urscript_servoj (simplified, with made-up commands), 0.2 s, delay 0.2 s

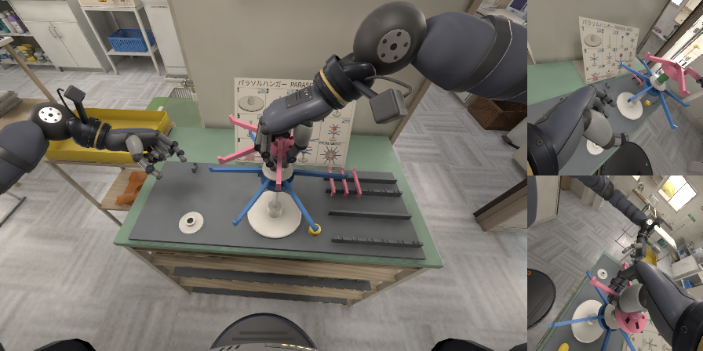R joints 107 44 -89 118 118 -57 -13, 391 -30 342, -3 5 -100, 5 100 5, 3, tips 15 39 124, 23 57 125, 6 57 125, -10 43 56, -22 42 51. L joints 47 66 -44 99 122 -67 16, 466 219 249, -50 -67 -55, -86 45 22, 39, tips 15 -10 124, 15 -84 125, 7 -43 74, -10 -40 66, -22 -39 59. Torso joints 723. Base. Head 0 51. Camera 126 0 629, 63 0 -78, 0 -100 0
right: servoj([1.8725, 0.7597, -1.5591, 2.0656, 2.0514, -0.9889, -0.2349])
right: rq_move(246)
right: set_thumb([0.015, 0.039, 0.124])
right: set_index([0.023, 0.057, 0.125])
right: set_middle([0.006, 0.057, 0.125])
right: set_ring([-0.010, 0.043, 0.056])
right: set_little([-0.022, 0.042, 0.051])
left: servoj([0.8161, 1.1515, -0.7738, 1.7276, 2.1326, -1.1776, 0.2848])
left: rq_move(152)
left: set_thumb([0.015, -0.010, 0.124])
left: set_index([0.015, -0.084, 0.125])
left: set_middle([0.007, -0.043, 0.074])
left: set_ring([-0.010, -0.040, 0.066])
left: set_little([-0.022, -0.039, 0.059])
set_torso([0.723])
set_base([0.000, 0.000, 0.0000])
set_head([-0.0007, 0.8886])

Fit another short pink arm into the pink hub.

right: servoj([1.8543, 0.7623, -1.5723, 2.0811, 2.0199, -0.9689, -0.2308])
right: rq_move(255)
right: set_thumb([0.016, 0.051, 0.120])
right: set_index([0.022, 0.051, 0.123])
right: set_middle([0.006, 0.052, 0.122])
right: set_ring([-0.011, 0.043, 0.056])
left: set_middle([0.007, -0.044, 0.074])
left: set_ring([-0.011, -0.040, 0.066])
left: set_little([-0.021, -0.039, 0.059])
set_base([0.000, 0.000, -0.0002])
